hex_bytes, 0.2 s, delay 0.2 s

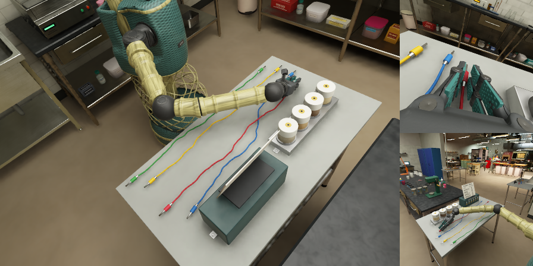R 331 937 974, 60 44 67, 74 0 -67, 14. Camera 968, -12 79 60, 99 15 0

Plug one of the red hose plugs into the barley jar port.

92281777A83C704785FFF
